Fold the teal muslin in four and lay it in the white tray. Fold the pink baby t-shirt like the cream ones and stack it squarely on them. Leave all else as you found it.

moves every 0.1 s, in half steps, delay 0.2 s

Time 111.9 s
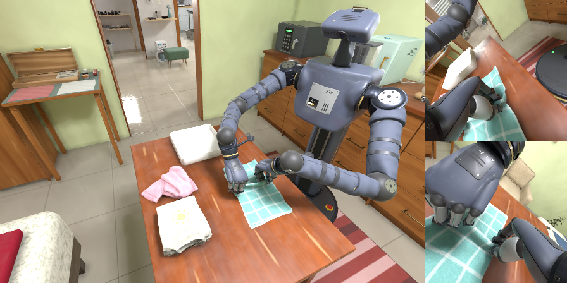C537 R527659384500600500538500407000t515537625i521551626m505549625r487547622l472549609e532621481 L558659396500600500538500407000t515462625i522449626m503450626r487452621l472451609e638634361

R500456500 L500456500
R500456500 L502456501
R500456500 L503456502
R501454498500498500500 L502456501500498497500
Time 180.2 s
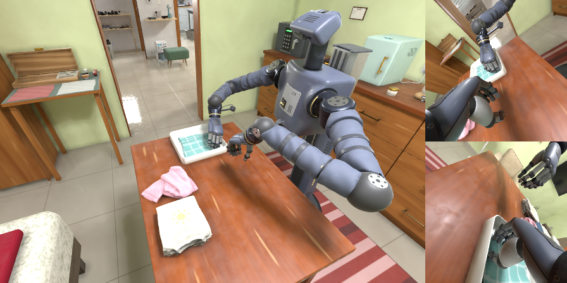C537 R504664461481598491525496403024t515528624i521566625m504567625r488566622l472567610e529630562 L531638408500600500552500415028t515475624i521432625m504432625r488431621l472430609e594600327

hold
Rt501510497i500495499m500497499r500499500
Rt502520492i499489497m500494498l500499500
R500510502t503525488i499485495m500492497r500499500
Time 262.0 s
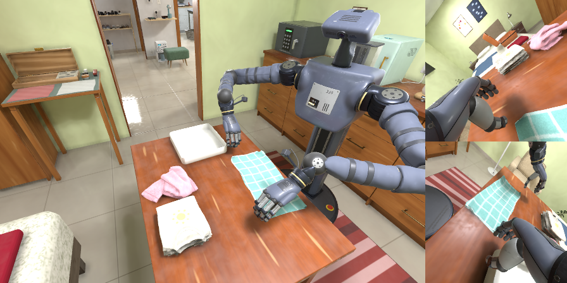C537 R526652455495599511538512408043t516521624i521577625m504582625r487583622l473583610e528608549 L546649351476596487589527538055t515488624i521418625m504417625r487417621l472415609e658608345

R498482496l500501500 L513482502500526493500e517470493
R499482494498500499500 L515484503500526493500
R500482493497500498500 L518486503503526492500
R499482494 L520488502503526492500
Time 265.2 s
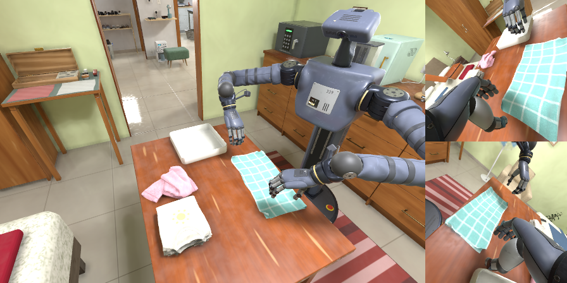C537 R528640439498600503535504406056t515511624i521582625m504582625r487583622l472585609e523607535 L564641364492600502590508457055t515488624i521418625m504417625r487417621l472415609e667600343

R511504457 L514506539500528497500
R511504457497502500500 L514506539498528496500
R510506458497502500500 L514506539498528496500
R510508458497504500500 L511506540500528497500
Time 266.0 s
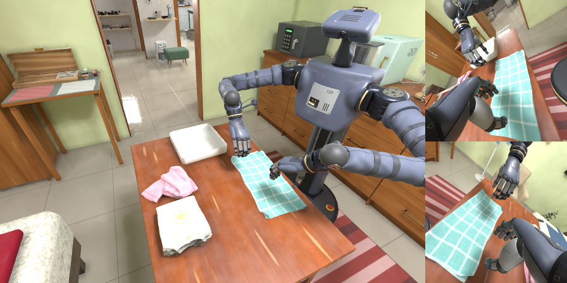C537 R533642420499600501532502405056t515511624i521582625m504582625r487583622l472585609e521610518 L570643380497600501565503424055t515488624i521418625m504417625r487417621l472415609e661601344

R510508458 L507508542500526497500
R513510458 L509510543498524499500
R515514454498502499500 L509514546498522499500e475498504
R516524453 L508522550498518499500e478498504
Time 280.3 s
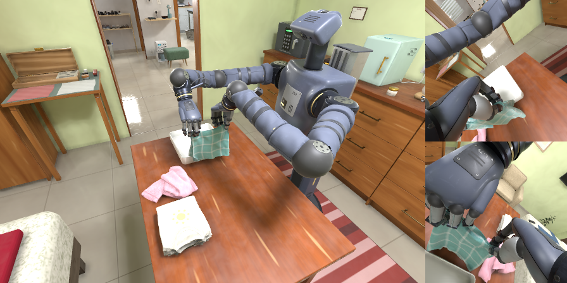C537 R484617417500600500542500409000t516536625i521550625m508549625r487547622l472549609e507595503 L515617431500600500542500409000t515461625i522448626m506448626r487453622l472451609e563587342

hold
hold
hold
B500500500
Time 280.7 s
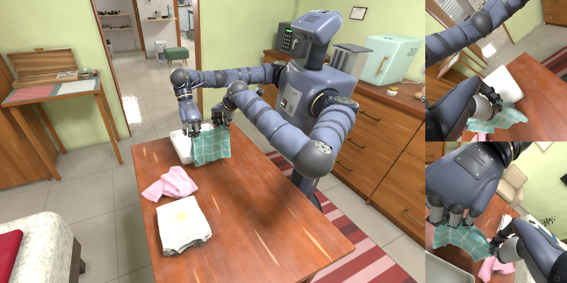C537 R484617417500600500542500409000t516536625i521550625m508549625r487547622l472549609e507595503 L514617431500600500542500409000t515461625i522448626m506448626r487453622l472451609e563587342

hold
hold
hold
hold
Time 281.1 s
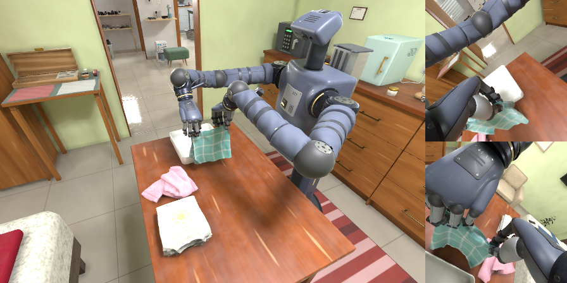C537 R484617417500600500542500409000t516536625i521550625m508549625r487547622l472549609e507595503 L515617431500600500542500409000t515461625i522448626m506448626r487453622l472451609e563587342

hold
hold
hold
hold
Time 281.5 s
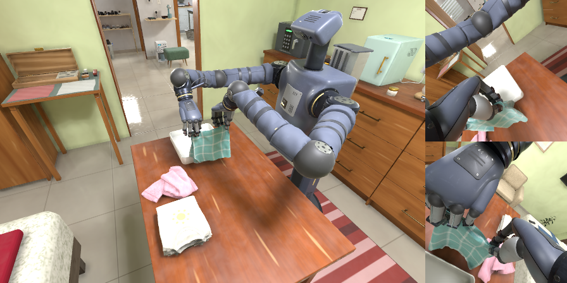C537 R484617417500600500542500409000t516536625i521550625m508549625r487547622l472549609e507595503 L515617431500600500542500409000t515461625i522448626m506448626r487453622l472451609e563587342

hold
hold
hold
hold
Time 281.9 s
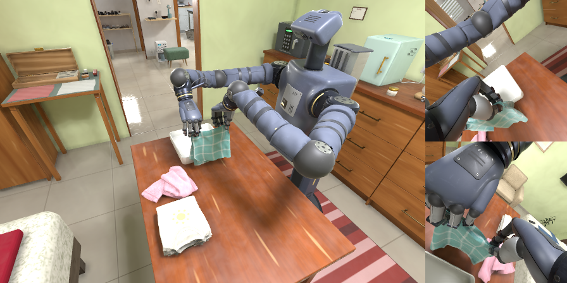C537 R484617417500600500542500409000t516536625i521550625m508549625r487547622l472549609e507595503 L515617431500600500542500409000t515461625i522448626m506448626r487453622l472451609e563587342

hold
hold
hold
hold
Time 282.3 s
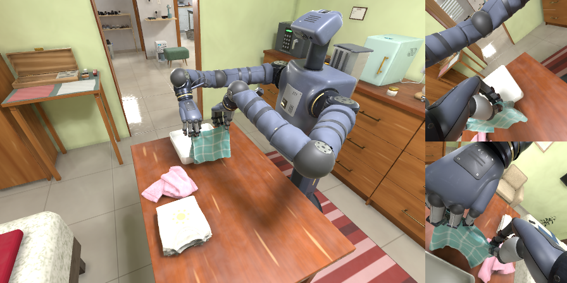C537 R484617417500600500542500409000t516536625i521550625m508549625r487547622l472549609e507595503 L515617431500600500542500409000t515461625i522448626m506448626r487453622l472451609e563587342

hold
hold
hold
hold
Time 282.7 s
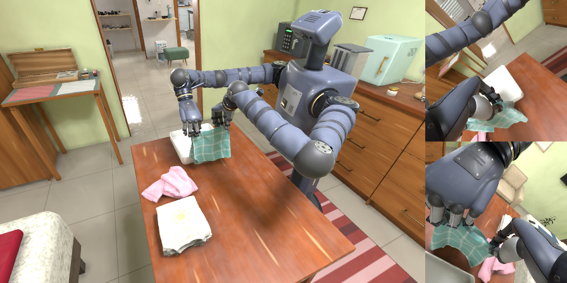C537 R484617417500600500542500409000t516536625i521550625m508549625r487547622l472549609e507595503 L515617431500600500542500409000t515461625i522448626m506448626r487453622l472451609e563587342

hold
hold
hold
hold
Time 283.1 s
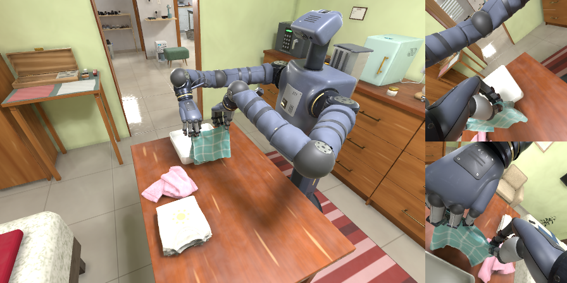C537 R484617417500600500542500409000t516536625i521550625m508549625r487547622l472549609e507595503 L515617431500600500542500409000t515461625i522448626m506448626r487453622l472451609e563587342

hold
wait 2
R503506495 L503506495
R506510489 L506512489
R507516485 L507520485
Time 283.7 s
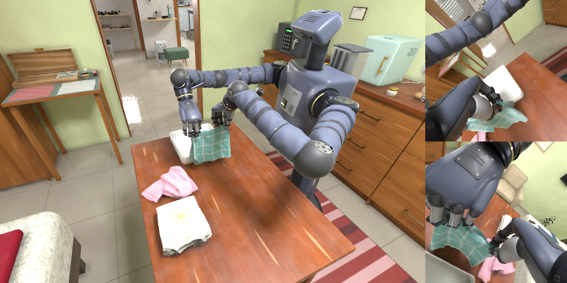C537 R484617417500600500542500409000t516536625i521550625m508549625r487547622l472549609e507595503 L515617431500600500542500409000t515461625i522448626m506448626r487453622l472451609e564587341

R505522485500502500500 L507526485500502500500
R504528493 L504530491
R500532500 L502532500
R496532511 L498532512
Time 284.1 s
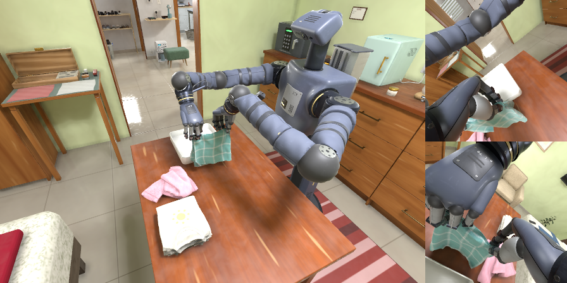C537 R486621414500600500541500409000t516536625i521550625m508549625r487547622l472549609e507597501 L516621428500600500541500409000t515461625i522448626m506448626r487453622l472451609e566590339

R492528521 L492530521
R488518528 L488518528
R488508530 L490510530
R489504532 L489504532
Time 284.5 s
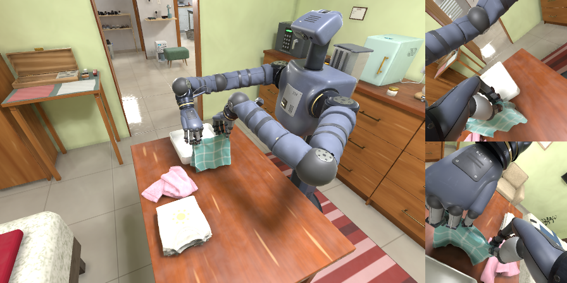C537 R484627417500600500541500409000t516536625i521550625m508549625r487547622l472549609e507601505 L515627430500600500541500409000t515461625i522448626m506448626r487453622l472451609e563592341

R489502534 L487502534
R486502538 L486502536
R484504538 L486504538e469488530
R484504536498500500500 L486504538498500502500e472482527
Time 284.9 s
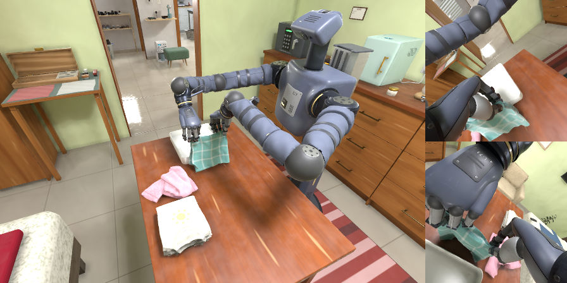C537 R482627424500600500541500409000t516536625i521550625m508549625r487547622l472549609e507602510 L512627437500600500541500409000t515461625i522448626m506448626r487453622l472451609e557592347

R487504534e498494528 L486504536
R487508534 L487506534498500500500
R487508534498500500500 L487510534
R487514534498500498500 L487514532498500500500
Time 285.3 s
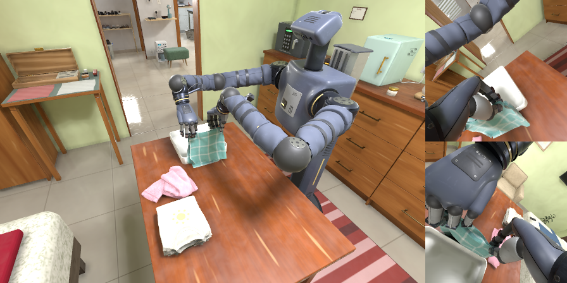C537 R478628431500600499541499409000t516536625i521550625m508549625r487547622l472549609e506602517 L509628445500600499541499409000t515461625i522448626m506448626r487453622l472451609e551590353

R485514534498500498500 L487514532498500500500
R487516532496500497500 L487516532498500500500
R487516532 L487516532496500499500
R488516530498500500500 L487518532
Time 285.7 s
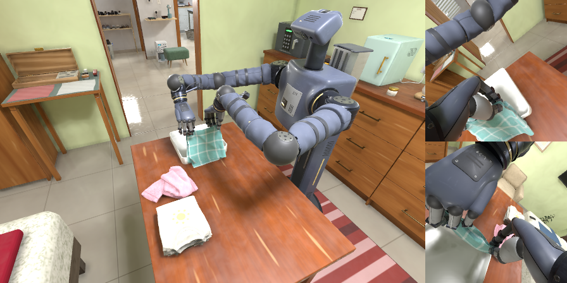C537 R475630438501600498541497409000t516536625i521550625m508549625r487547622l472549609e507605522 L506630452501600498541497409000t515461625i522448626m506448626r487453622l472451609e546590359

R488518530496500499500 L488518530496500499500
R488522530 L488520528496500497500
R488524528496500497500 L488522528496500497500
R488524528495500497500 L490524529496500499500
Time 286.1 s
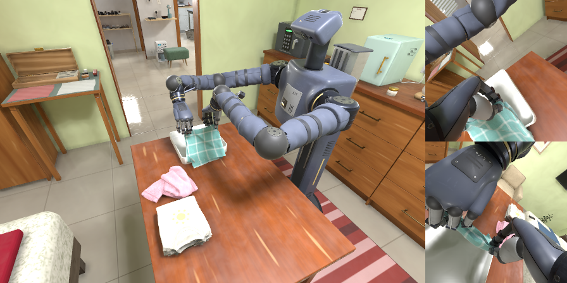C537 R473633445502600495541495409000t516536625i521550625m508549625r487547622l472549609e508608526 L503633459502600495541494409000t515461625i522448626m506448626r487453622l472451609e541591366

R488526526495500497500 L490526527494500499500
R488526526496500499500 L488528526494500499500
R490528527496500499500 L490528527496500499500
R491528525494500499500 L491526525496500499500
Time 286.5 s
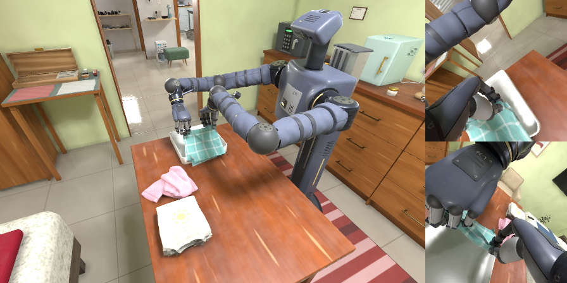C537 R470638451504600492541491409000t516536625i521550626m508549625r487547622l472549609e509611530 L501638464504600491541490409000t515461625i522448626m506448626r487453622l472451609e537593374

R489528524495500497500 L491528525496500499500
R489528524496500497500 L489528524496500499500
R489528522496500499500 L491528525496500497500
R491530523496500499500 L491530523496500497500
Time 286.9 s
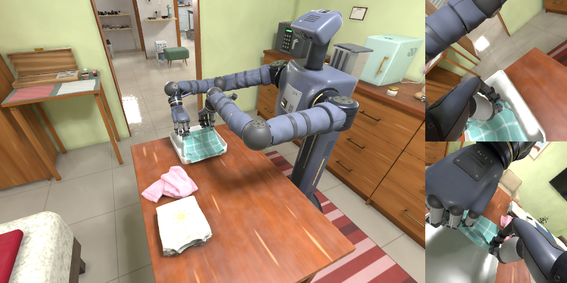C537 R468644456506599488541487410000t516536625i521550626m508549625r487547622l472549609e510614533 L498644470505599488540487409000t515461625i522448626m506448626r487453622l472451609e535595380

R491530523496500497500 L491530523496500499500
R491530523496500497500e502502511 L491530523496500499500
R491530523496500499500 L491530523496500499500e491496533
R489530524496500499500 L491530523496500499500e494498529
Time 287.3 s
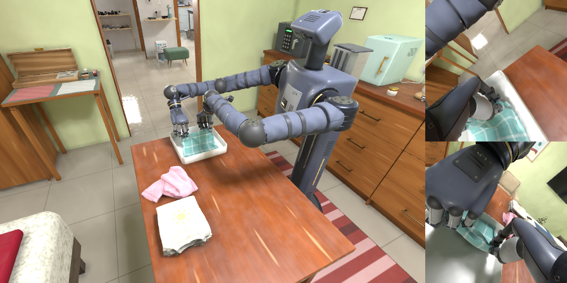C537 R466650460507599485541484410000t516536625i521550626m508549625r487547622l472549609e511617535 L496650474507599485540484410000t515461625i522448626m506448626r487453622l472451609e533598387

R489530522 L491528523
R491528523498500500500 L491530523498500500500
R491528523498500500500 L491528523498500500500
R492524521 L492524521498500500500
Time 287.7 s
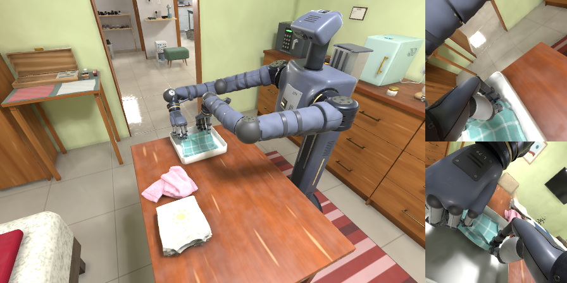C537 R464656465508598483540481411000t516536625i521550626m508549625r487547622l472549609e512619536 L494656479508598483540481410000t515461625i522448626m506448626r487453622l472451609e532599394

R492520519 L492518519
R493514513 L493514513
R494510509 L496510509
hold
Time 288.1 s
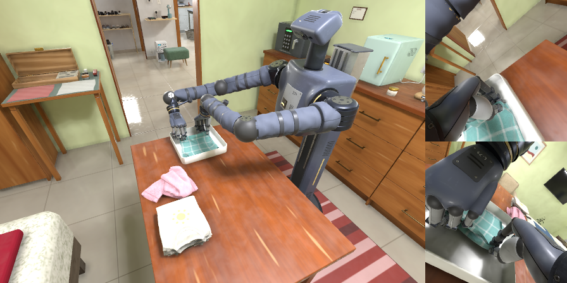C537 R462660470508598482540480411000t516536625i521550626m508549625r487547622l472549609e513620536 L492660483508598482540480410000t515461625i522448626m506448626r487453622l472451609e531602399

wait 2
Rt504538481 L500502500
Rt503533484i498482491m497493495r500502500l500502500 Lt504467484i497517492m499509495r500498500l500498500
Rt501517493i499496497m496503498r500507500l499508501 Lt502485493i498503497m499499498r500492500l499491501
R498502502t500498499i500511500m498512500r499519502l499515501 L500502502t500504499i499489501m499490500r499482502l499484501
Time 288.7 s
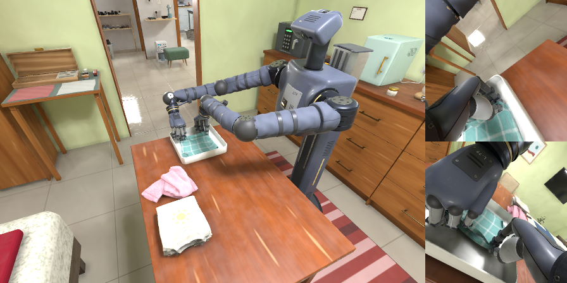C537 R461661470508598482540480411000t516536625i521550626m508549625r487548622l472549609e513620536 L492661484508598482540480410000t515461625i522448626m506448626r487453622l472451609e531602400

Rt500491500i500514500m499512500r500513500l500516500 Lt500511500i499488499m500488499r500488500l500486500
Rt499488501i500514499m499514501l501510499 Lt500515501i499488499m499489500r501492499
Ri500508500m499508501r501504499l501505499 Lt500510501i500494499m500494500r501496499l501495499
Rt500497500i500502500m500503500 Lt500503500i500498500m500499500
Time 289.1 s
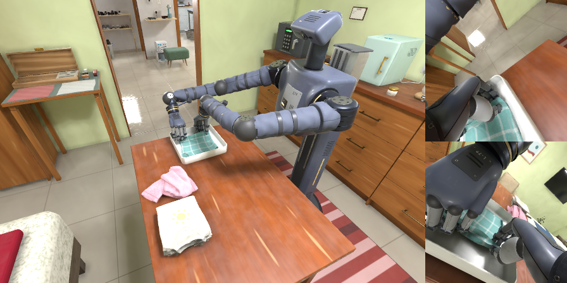C537 R461661471508598482540480411013t516533624i521562626m505560625r487563623l472565610e513620536 L492661484508598482540480410014t515466624i521438625m504437625r487438622l472436610e531602400

Ri500499500
Rt500501500m500499500 Lm500501500l500499500
R500498500i500499500 L500498500
R500488500 L500488500500498500500
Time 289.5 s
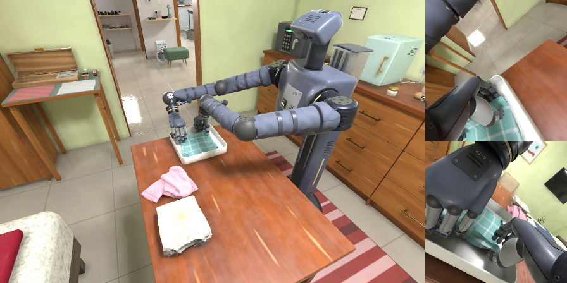C537 R461661471508598482540480411023t515528624i521566625m504565625r488566622l472568609e513620536 L492661484508598482540480410023t515472624i521434625m504435625r487435622l472433609e531602400

R500474500 L500474500
R500460500 L500460500
R502448500 L500448500
R502440500 L500440498
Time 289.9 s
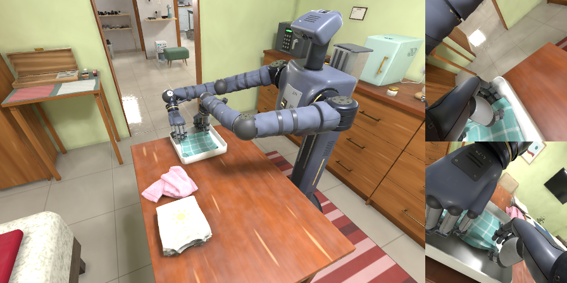C537 R461656471508598482540480411022t515528624i521565625m504565625r488566622l472568609e512618537 L491656484508598482541480411023t515472624i521434625m504435625r487435622l472432609e531599400

R500436498e496482501 L501438496e499456496
R501444494500500498500e491466502 L501442496e499456494
R501454494 L501454494
R501466496 L501468496
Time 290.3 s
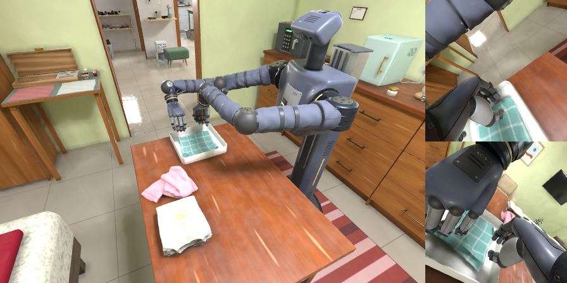C537 R461643470508598482540480411022t515528624i521565625m504565625r488566622l472568609e511613538 L492643484508598482541480411023t515472624i521434625m504435625r487435622l472432609e530592399

R503480496 L503480496
hold
L500498500
R500502500
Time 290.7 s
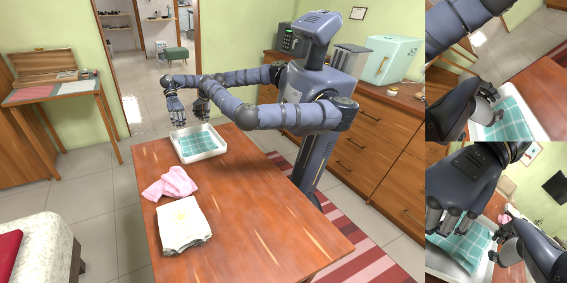C537 R461637470508598482540480411022t515528624i521565625m504565625r488566622l472568609e510610538 L492637483508598482541480411023t515472624i521434625m504435625r487435622l472432609e531589398

L500502500
L503502496502500500500t500507500i500494500m500493500r500492500l500493500
L509500486504498503500t500515500i500485500m500485500r500489500l500485500
L516496471507496504500t500516500i500485500m500485500r500484500l501487500
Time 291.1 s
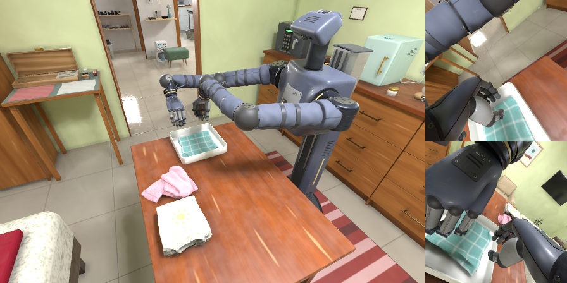C537 R461637470509598482540480411022t515528624i521565625m504565625r488566622l472568609e510610538 L492637483508598482541480411025t515473624i521433625m504433625r487433622l472431609e531589398

L524492454511496504500m500490500l501492500
L526490442513494507500l500495500
L526490434515492507500
L525492432517490508500e537498403
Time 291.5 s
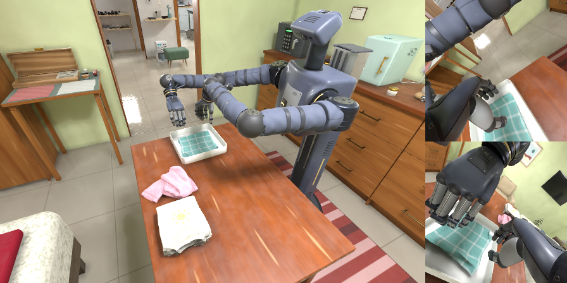C537 R461637470509598482540480411022t515528624i521565625m504565625r488566622l472568609e510610538 L496635475504599490544489411055t515488624i521418625m504418625r487418622l473417609e534590384

L519494430513488507500e539498412
L510492431509484504500e538500424
L502494431506478501500e538494436
L492494431504474501500
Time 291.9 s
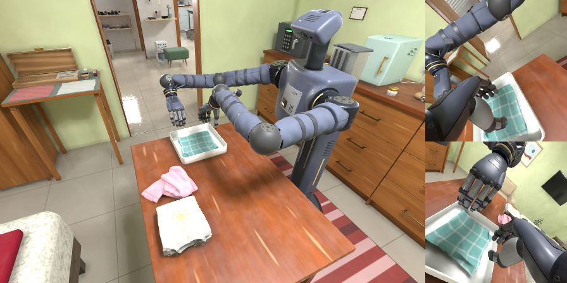C537 R461637470508598482540480411022t515528624i521565625m504565625r488566622l472568609e510609538 L500633460499600500553500415056t515489624i521418625m504418625r487417622l472415609e542591365

L484492431502474502500
L478492430500474502500
L472494431500472500500
L465496431502472500500
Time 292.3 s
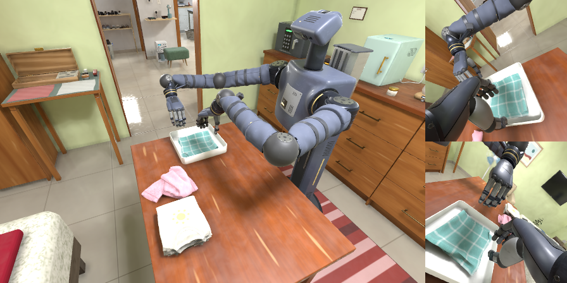C537 R461637470509598482540480411022t515528624i521565625m504565625r488566622l472568609e510610538 L497631445498600501568503427056t515489624i521418625m504418625r487417622l472415609e550591354

L461498433502472502500
L461498435502474502500
L460500438502474502500
L459500442502474502500
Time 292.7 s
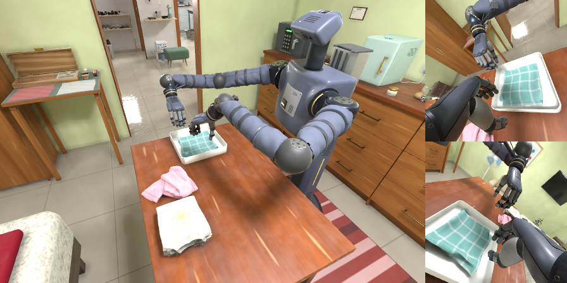C537 R461637470509598482540480411022t515528624i521565625m504565625r488566622l472568609e510610538 L490630431496600503581504442056t515489624i521418625m504418625r487417622l472415609e555591348

L458502446502474502500e513490488
L458504448501474504500
L454504447501476506500
L449506449501476506500
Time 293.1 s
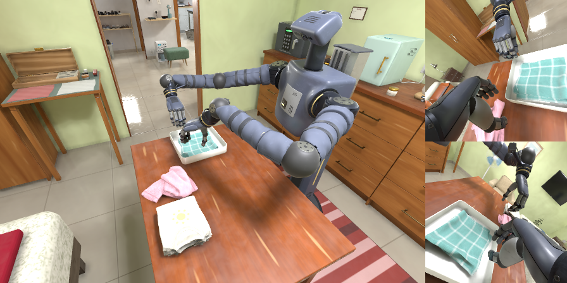C537 R461637470509598482540480411022t515528624i521565625m504565625r488566622l472568609e510610538 L481630419494600503591507459056t515489624i521418625m504418625r487417622l472415609e558591346

L447508450501476506500
L442510453501476506500
L438510454501476506500
L440510457501478504500e482498517
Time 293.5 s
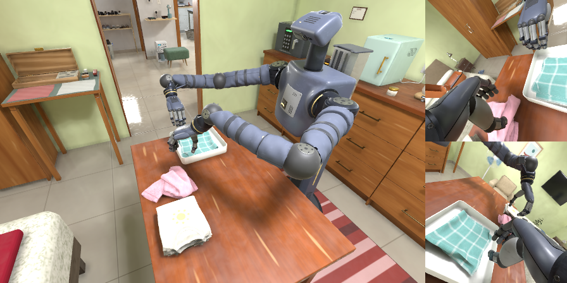C537 R461637470508598482540480411022t515528624i521565625m504565625r488566622l472568609e510610538 L469631408489599502596511476056t515489624i521418625m504418625r487417622l472415609e557592346

L444512464501480504500e482492517
L453512472499484504500e484496517
L466508479499488504500
L478504487499492504500
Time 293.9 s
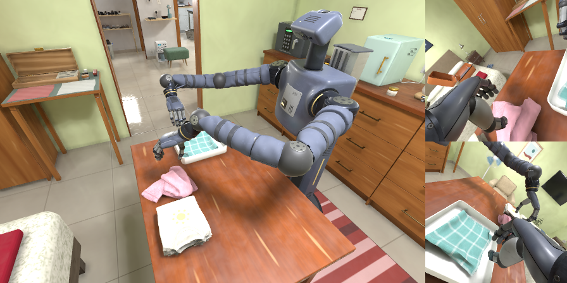C537 R461637470508598482540480411022t515528624i521565625m504565625r488566622l472568609e510610538 L457633400486599501599514490056t515489624i521418625m504418625r487417622l472415609e554593350

L491504494
L498502500500498500500
L500502500
hold
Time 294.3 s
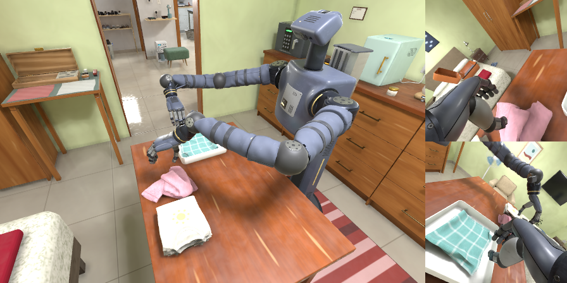C537 R461637470509598482540480411022t515528624i521565625m504565625r488566622l472568609e510610538 L454634398485599501599515494056t515489624i521418625m504418625r487417622l472415609e553593351

Lt500502500i500498500m500498500r500498500l500499500
L500502500498504498500
L498502502495508495500m500498500l500499500
L495502503493512492500
L493506503492516490500
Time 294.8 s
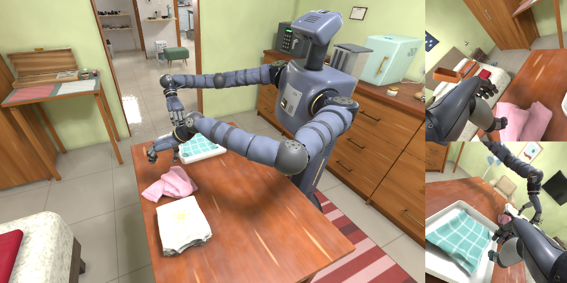C537 R461637470509598482540480411022t515528624i521565625m504565625r488566622l472568609e510610538 L454634398487599500599513492059t515491624i521417625m504416625r487416622l472414609e552593352

L493508503490518488500
L493510503489520485500
L496512501489520485500
L495514503489520485500
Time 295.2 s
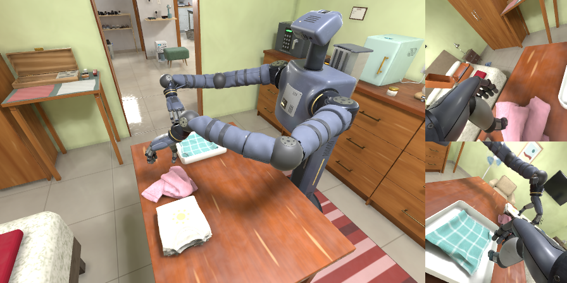C537 R461637470508598482540480411022t515528624i521565625m504565625r488566622l472568609e510610538 L453635398494600495598504480060t515491624i521416625m504416625r487415622l472413609e548592356

L495516503489520485500
L496518501489520485500
L496520501489520485500
L497522504489520485500
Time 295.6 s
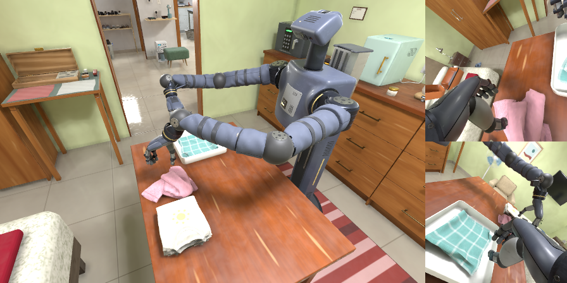C537 R461637470508598482540480411022t515528624i521565625m504565625r488566622l472568609e510610538 L452637398504599487593491465060t515491624i521416625m504416625r487415622l472413609e544592362

L497524504488520487500
L498526502488520487500
L498528500489520485500
L500532502489520485500
